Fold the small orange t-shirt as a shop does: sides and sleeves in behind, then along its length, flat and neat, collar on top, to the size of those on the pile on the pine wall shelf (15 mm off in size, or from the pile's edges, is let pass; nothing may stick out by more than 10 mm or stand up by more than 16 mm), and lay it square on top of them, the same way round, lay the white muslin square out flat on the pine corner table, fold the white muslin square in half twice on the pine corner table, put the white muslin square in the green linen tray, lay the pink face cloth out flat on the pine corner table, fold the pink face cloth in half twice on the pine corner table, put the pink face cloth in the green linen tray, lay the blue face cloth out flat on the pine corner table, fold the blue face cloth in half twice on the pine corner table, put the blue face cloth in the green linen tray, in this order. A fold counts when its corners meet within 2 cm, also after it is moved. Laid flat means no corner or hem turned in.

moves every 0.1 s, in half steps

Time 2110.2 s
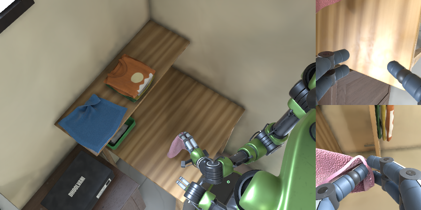C564 R510845379452512587497401512000t500493646i512506648m488507648e606851374 L513905337465579550566559453050t500534646i512467646m488467646e592842270

R487558549486512496500
R490560556486508496500
R490562565484506497500 L502500499
R491564566484504497500 L502500499
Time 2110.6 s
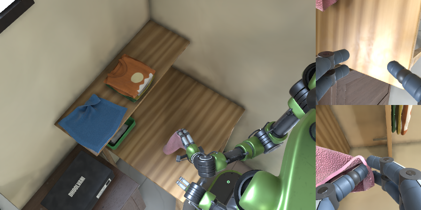C564 R508854387458519589496402519000t500493646i512506648m488507648e606851376 L513905337465579550566559453050t500534646i512467646m488467646e593842270

R492564568484504497500 L501500497
R491564566484502497500
R491564566484502497500
R491564566482502498500 L503498497
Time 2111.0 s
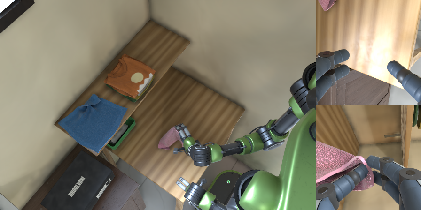C564 R506865398460527587495404528000t500493646i512506648m488507648e608851379 L513905337465579550566559453050t500534646i512467646m488467646e593842270

R491562566480502496500
R491562566480500496500
R492562564480500496500 L501500497
R492562564480500496500 L501500497
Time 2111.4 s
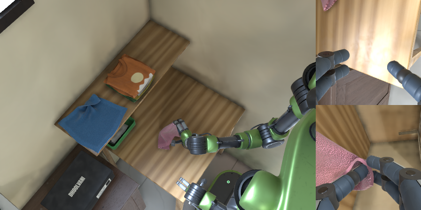C564 R505875408461537584493408538000t500493646i512506648m488507648e609852381 L513905336465579550566559453050t500534646i512467646m488467646e593842270

R492560564480500496500
R492560564480500496500
R490560565480500498500 L503498497
R490560565480500498500
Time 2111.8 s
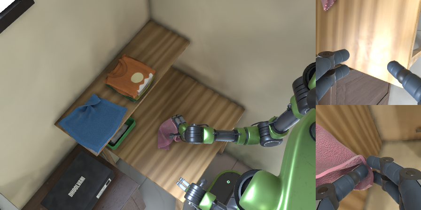C564 R503885418462547580492412547000t500493646i512506648m488507648e608852383 L513905336465579550566559453050t500534646i512467646m488467646e593842270

R491560566478500499500
R491560566478500497500 L501500497
R492560568475500496500 L501500497
R492560568475500496500
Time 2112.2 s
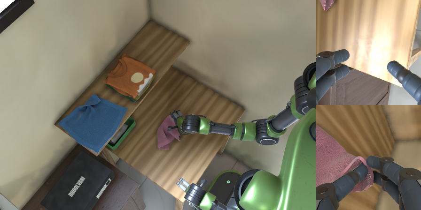C564 R501895428463556574490419557000t500493647i512506648m488507647e605851385 L513905336465579550566559453050t500534646i512467646m488467646e594842271

R492560568475500496500 L503500497
R490560569475500496500
R490560569473500496500 L503498497
R490558569473500496500
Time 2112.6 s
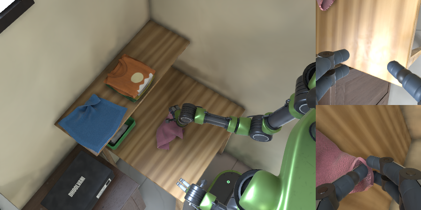C564 R499905439465567565488427568000t500493647i512506648m488507647e600850390 L513905335465579550566559453050t500534646i512467646m488467646e594842271

R491558566473500496500 L501498496
R492554562475500496500
R494550557475500496500 L502500495
R495546553476500498500
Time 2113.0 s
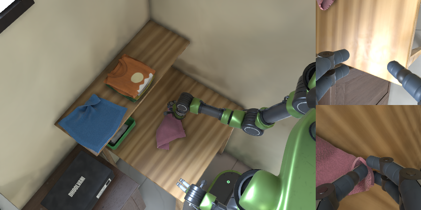C564 R498914449466576556487438577000t500493647i512506648m488507647e592847396 L513905335465579550566559453050t500534646i512467646m488467646e595841271

R495540546476500498500
R496528533482500498500
R498516520
hold
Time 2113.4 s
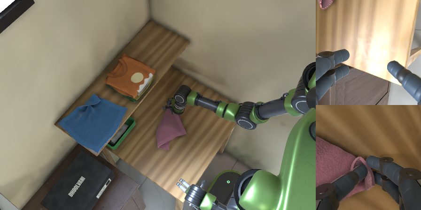C564 R497920455468582547486446583000t500492647i512506648m488507647e586843403 L513905335465579550566559453050t500534646i512467646m488467646e595841271

R501500502
hold
hold
hold
R501496504t500514494i500488495
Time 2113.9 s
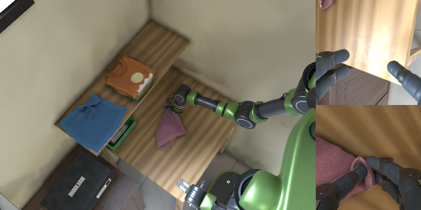C564 R497920455468582547486447584000t500492647i512506648m488507647e585843403 L513905335465579550566559453050t500534646i512467646m488467646e595841271

R499494509t500505496i500496497m500498497
R498492511t500489499i500513499m500513499
R498490513t500477499i500522499m500522500
R498490513t500475499i500525499m500524500
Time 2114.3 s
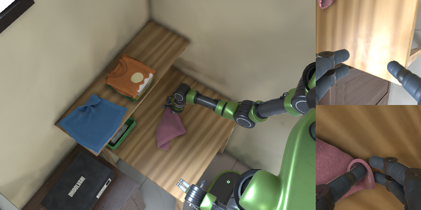C564 R496919456468582547486447584013t500485646i512514647m488515646e585843404 L513905335465579550566559453050t500534646i512467646m488467646e595841271

R498488513t500481500i500518500m500516501
R498490513t500488500i500509500m500507500
R498490513t500492500i500503500
R498490513
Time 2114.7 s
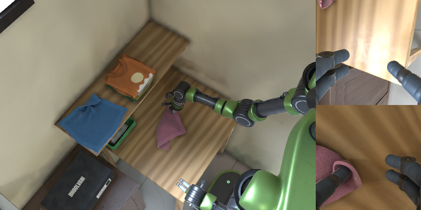C564 R496918459468582547486447584047t500466645i512531647m488530647e584842405 L513905335465579550566559453050t500534646i512467646m488467646e595841271

R498490511
Rt500499500
R499496504t500501500
Rt500502500
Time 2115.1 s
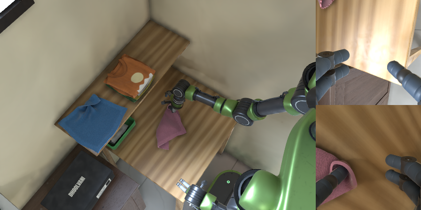C564 R495917460468582547486447584050t500463645i512531647m488530647e583841406 L513905335465579550566559453050t500534646i512467646m488467646e595841271

Rt500503501
Rt500503501
Rt500503500
R502498499
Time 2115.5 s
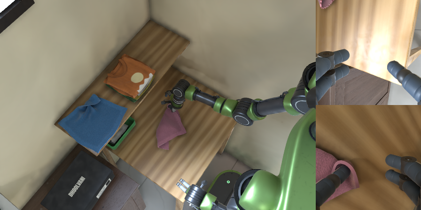C564 R495917460468582547486447584047t500467646i512531647m488530647e583841406 L513905335465579550566559453050t500534646i512467646m488467646e595841271

hold
Rt500501500
hold
hold
R502496499
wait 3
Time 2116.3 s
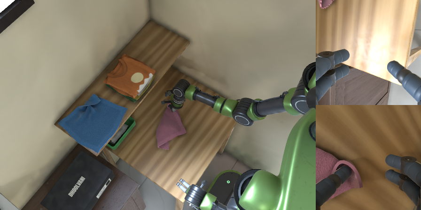C564 R495916461468582547486447584045t500468645i512531647m488530647e583841406 L513905335465579550566559453050t500534646i512467646m488467646e595841271

R501494496499494503500 L496498533501502497500t500497500i500503500m500503500
R500490494499488503500 L492498568504506492500t500496499
R499488492499484503500 L487498599507508489500t500498500
R499488492499484503500 L487496612509510489500t500495499i500503500m500503500
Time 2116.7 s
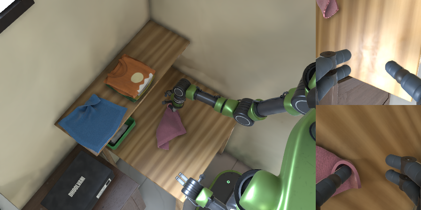C564 R495915460464582544482447583045t500468645i512531647m488530647e584842406 L512905345469579553567558453045t500532645i512469646m488469646e588844271

R499488492499482503500 L486496615509510489500t500500501i500501500m500501500
R499486492499482503500 L487496616509510489500
R499486492501482502500 L487498616509508489500t500502500i500499500m500499500
R499488490499480503500 L486498615507508489500
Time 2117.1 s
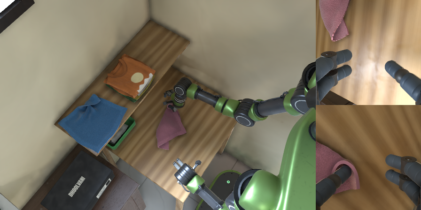C564 R495913458459582540474447581045t500468645i512531647m488530647e585842406 L510905363476578558568556452044t500531646i512470646m488470646e574849277

R495490491499478504500 L486500613507508489500
R492494490499476504500 L484502613507508489500
R490496491499474504500 L481506612508508491500
R488498489499474503500 L481506612506506492500
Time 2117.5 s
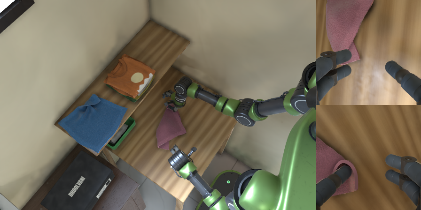C564 R493913457453581534465447577045t500468645i512531647m488530647e586842406 L507906381483577561569554451045t500532645i512469646m488470646e561852288

R488500489497472503500 L480508610506506492500
R486500490497472503500 L480508610506506492500
R488502489498472505500 L479508611506506492500
R488502489498472505500 L480508610506506492500
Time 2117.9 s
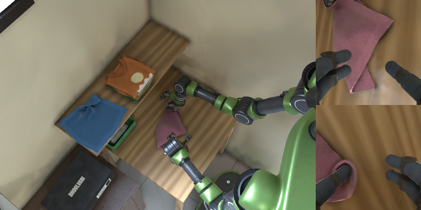C564 R491913455446581525455447572045t500468645i512531647m488530647e584841407 L503908399488576564570552450045t500532645i512469646m488470646e551852301

R488502489499474504500 L480510604506504492500
R490502491499476503500 L483512592504504492500
R491504492499478503500 L487514572
R496508493498480501500 L491518554503502497500
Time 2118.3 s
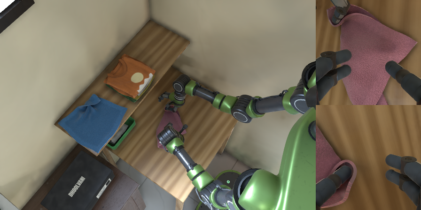C564 R489914454442580517446447566045t500468645i512531647m488530647e582840409 L501910413493576565571550450045t500532645i512469646m488470646e542849314

R496510495498484501500 L497522535
R499510496500486500500 L499526522
R499512496500488500500 L498528513
R501512497500490500500 L499528509
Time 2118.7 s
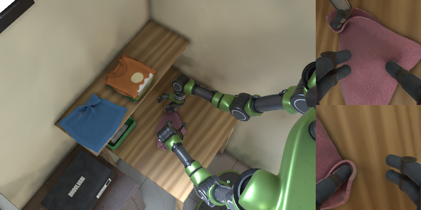C564 R488916453441580512442447562045t500468645i512531647m488530647e580839411 L500914417493575566571550450045t500532645i512469646m488470646e540847319

R499508498 L500520506
hold
hold
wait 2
R503500497t500505500i500495500m500494500 L501504497
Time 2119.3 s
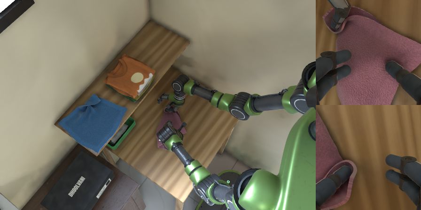C564 R488917453441580511440447561045t500469645i512531647m488530647e579838411 L500916418493575566571550450045t500532645i512469646m488470646e539847320

R504502494 L503510497
R506502494i500495500 L503514497
R506502494t500505500i500495500m500494500 L503514497
R506502494t500505500i500495500m500494500 L503514497
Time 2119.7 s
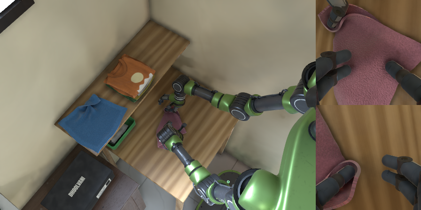C564 R489917453441580511440447561034t500474645i512526647m488524647e580838411 L500918418493575566571550450045t500532645i512469646m488470646e539847320

R506502494i500495500m500494500 L503514497
R506502494t500504500i500495500m500494500
R506502494t500504500i500495500m500494500 Lt500501501
R506504494t500504500i500495500m500494500
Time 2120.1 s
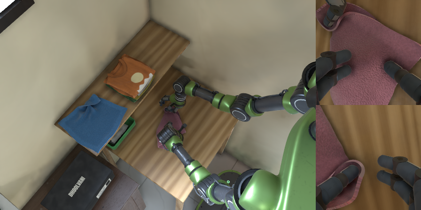C564 R489918452441580511440447561023t500479645i512520647m488517647e581839410 L501919418493575566571550450042t500529645i512469646m488470646e539847320

R506504494t500504500i500495500m500494499 L501504497t500503501
R506504494t500504500i500495500m500494499 Lt500504501
R506504494t500504500i500495500m500494500 Lt500505501
R506504494t500504500i500495500
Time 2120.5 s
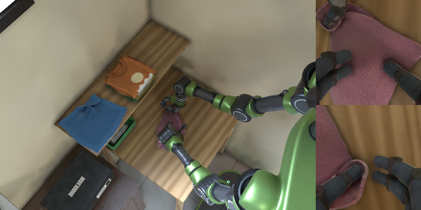C564 R490918451441580511440447561013t500483645i512515647m488512646e582840410 L501919418494575566571550450042t500529645i512469646m488470646e539847320

R504502494t500504500i500495500m500496500 Lt500506501
R504502494t500504500i500495500m500495500
R504502494t500504501i500495500m500495500 Lt500507501
R506502494t500504500i500495500m500495500 Lt500507502
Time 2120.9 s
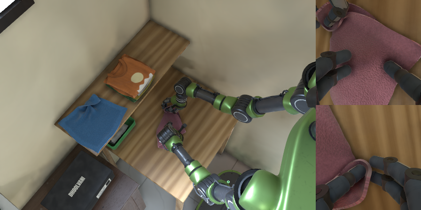C564 R491919451441580511440447561002t500488645i512509647m488506647e582840409 L501919418494575566571550450043t500529645i512469646m488470646e539847320

R504502494t500505500i500495500m500494500 Lt500507502
Rt500506500i500494500m500494499 Lt500508502
Rt500502499i500493499
Rt500504499i500495499m500495498
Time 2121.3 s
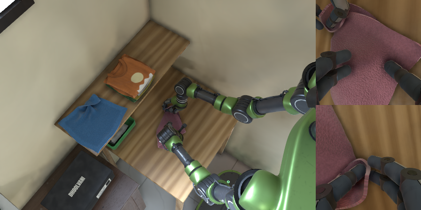C564 R491919450441580511440447561001t500489647i512507648m488506649e583840409 L501919418494575566571550450043t500530646i512469646m488470646e539847320

Rt500509496i500493497m500490496 Lt500508501
Rt500515494i500490495m500487494
Rt500518492i500488494m500484493
Lt500509501
R502500499
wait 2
R509494495501498502500 L507506489
R518490492 L511506482
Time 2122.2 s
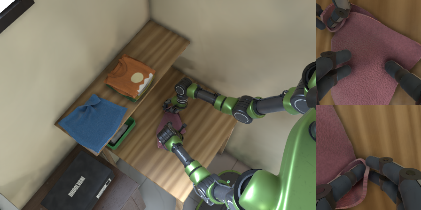C564 R492919450441580511440447560000t500489647i512505647m488505649e583841408 L501919417493575566571550450044t500531646i512469646m488470646e539847320

R529488486503498503500 L514506474498500501500t500509500
R533488485503498503500 L516506471
R540490480503498503500 L518506466497500503500
R542488480503496503500 L519506464t500509501
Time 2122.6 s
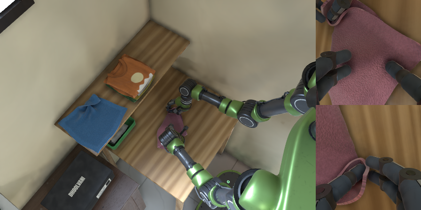C564 R497918448439579511440445559000t500489647i512505647m488505649e589844405 L503919414493575566571550450045t500532645i512469646m488470646e541848317

R549488475503496503500 L521506461
R554488473503496503500 L522506459496498501500
R561488469504496505500 L524506454
R566488465504496505500 L527506449496498501500
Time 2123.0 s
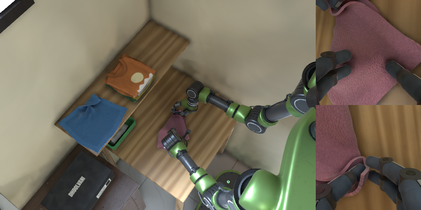C564 R505916443437577511440443557000t500489647i512505647m488505649e598848399 L506919408492576565571550450045t500532645i512469646m488470646e545850312

R574486458504496505500 L529506444497498503500
R579484454504494505500 L531506441497498503500t500509502
R586488448504494505500 L534506438497498503500
R592492441504494507500 L534506433495498504500
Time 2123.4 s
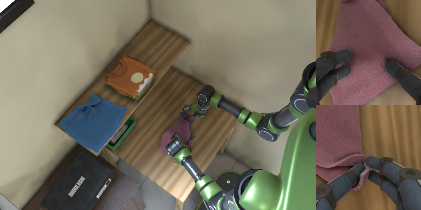C564 R518914436435575511440440554000t500489647i512505647m488505649e611852390 L510919400490576564571550450045t500532646i512469646m488470646e550852304

R596496434504494507500 L536506431
R598498429504494507500 L538506430495498504500t500509501
R601498423504492507500 L539508428
R599498420504492507500 L539508428494498502500
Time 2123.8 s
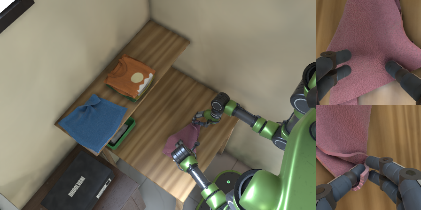C564 R533914425432572511441437550000t500489647i512505647m488505649e627852379 L515919390489577562571550450045t500532646i512469646m488470646e556852295

R598498416504494507500 L537508428494498502500
R596500415504494507500 L536506431
R593500413504494507500 L534506433497498503500
R586498416504494507500 L535506435497498503500
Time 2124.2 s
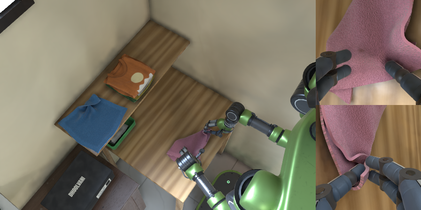C564 R548914412429570510441434547000t500489647i512505647m488505649e644848367 L520919380487578561571550450045t500531646i512469646m488470646e562852286

R569498424504494507500 L532506438495498504500
R553498433503494508500 L531506441
R536500445502494506500 L528508446497498503500
R528500452502496506500 L526508451496498501500
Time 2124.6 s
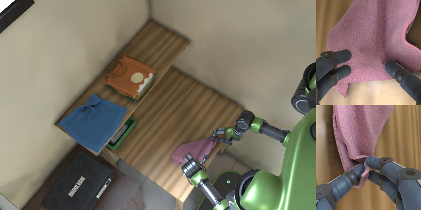C564 R556914402426567509442431544000t500489647i512505647m488505649e657842361 L525919372485579559571550450045t500531646i512469646m488470646e567851278

R523500461503496503500 L523506456496498501500
R519500464503496503500 L520506459
R517500469501496504500 L519506464
R516500471501496504500 L516506467497500503500
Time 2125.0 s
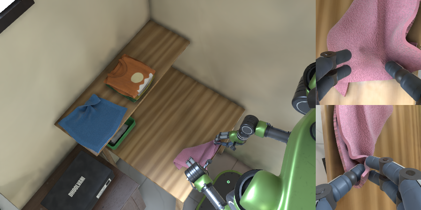C564 R559914396425566508443429541000t500489647i512505647m488505649e663839361 L528919366485580558571550450045t500531646i512469646m488470646e571849273

R514500472 L515506470
R512500475501498504500 L514508472
L510508480
L508508487498498501500
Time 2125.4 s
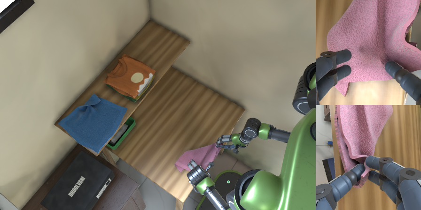C564 R561914393424564508444428540000t500489647i512505647m488505649e668837363 L529919363484580558570550450044t500531646i512469646m488470646e573848270

hold
hold
L501506496t500510501
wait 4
R497500499 Lt500511500
hold
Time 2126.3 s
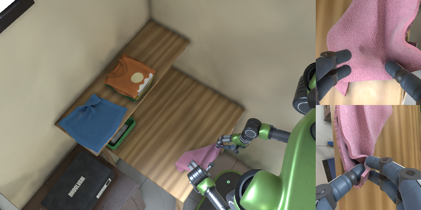C564 R561914393424564508444428541000t500489647i512505647m488505649e668837363 L529919362484580557571550450045t500531645i512469646m488470646e573848269

hold
Lt500510501
hold
R500500500 Lt500509502
hold
L502500495
L502490495501500504500
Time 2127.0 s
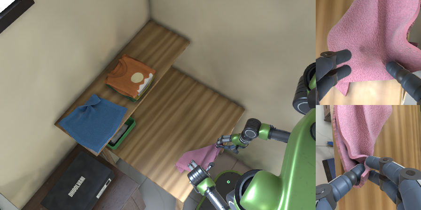C564 R561914393424564508444428540000t500489647i512505647m488505649e668837363 L529919362484580557571550450046t500533646i512469646m488470646e573848269

L504478494504500505500
L508472491504500507500t500507501
L513470483505500509500t500503500
L522474471506500513500t500497500
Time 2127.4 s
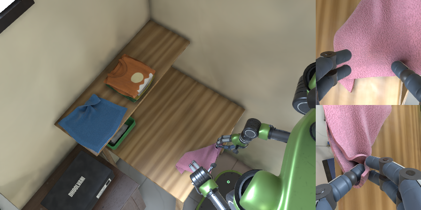C564 R561914393424564508444428540000t500489647i512505647m488505649e668837363 L531915360481578559569554451053t500540647i512469646m488470646e575846266

L529482461507500515500t500493499
L536488450508498518500t500492499
L539494447510498518500
L538498445511498520500
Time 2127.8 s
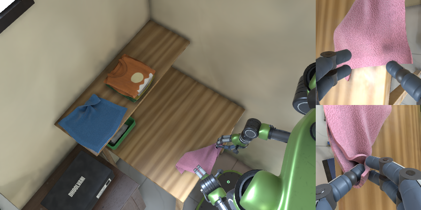C564 R561914393424564508444428540000t500489647i512505647m488505649e668837363 L536913353473574562564562454046t500532646i512469646m488470646e578841254

L534506450510498518500
L526514459510498518500
L521524468510498518500
L517532475510498518500
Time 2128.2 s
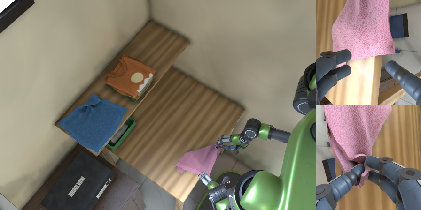C564 R561914393424564508444428540000t500489647i512505647m488505649e668837363 L540915347465567566558570459045t500532646i512469646m488470646e575835242

L511530483509498514500
L507522489
hold
L502504499501500502500
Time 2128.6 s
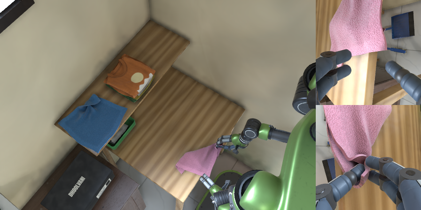C564 R561914393424564508444428540000t500489647i512505647m488505649e668837363 L541918345462563567555574461045t500532646i512469646m488470646e568833238

hold
hold
L500500500
L502506499
L504516501501500502500
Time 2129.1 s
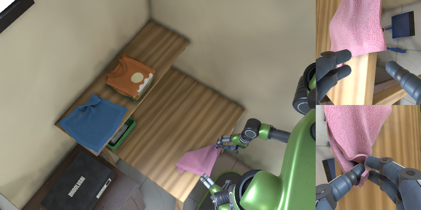C564 R561914393424564508444428540000t500489647i512505647m488505649e668837363 L541918345462563567555574461045t500532646i512469646m488470646e567833238

L506526500501500504500
L507530502
L507532502503500503500
L509532501503500503500
